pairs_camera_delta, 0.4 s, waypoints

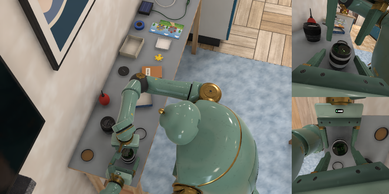R -83 232 1516, 1 54 84, -100 -7 5, 64. L -83 270 1560, 31 -67 68, 95 24 -20, 89. Base. Camera 2315, -6 -50 -86

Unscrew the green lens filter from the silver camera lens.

R: position x=-1 y=+5 z=+7 rotation rx=+1.6 ry=+2.7 rz=-1.6 | L: position x=+5 y=-9 z=+12 rotation rx=-0.3 ry=-0.3 rz=+0.3 grip=-3 | base forward=+0 left=+0 turn_left=+0.0
